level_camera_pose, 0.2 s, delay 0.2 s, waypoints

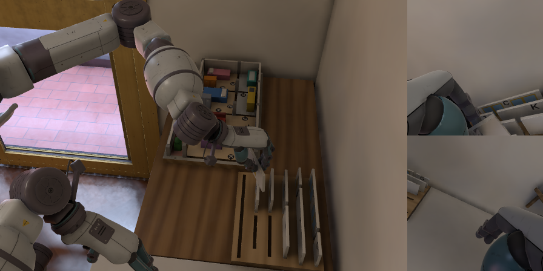R -166 794 428, 0 100 -1, 93 0 -37, 119, tips 21 -14 152, 30 130 154, 6 130 155. L 153 873 784, 28 96 6, -92 29 -26, 3, tips 21 -46 153, 29 -69 154, 6 -70 154. Base. Camera 1042, 0 70 72, 100 0 0
R459698357500600499593500463119t500500500i500500500m500500500 L538718446528596506408529474003t500500500i500500500m500500500 B500500500

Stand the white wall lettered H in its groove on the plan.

L533719472522597513420526446000t503478492i500514494m500506498
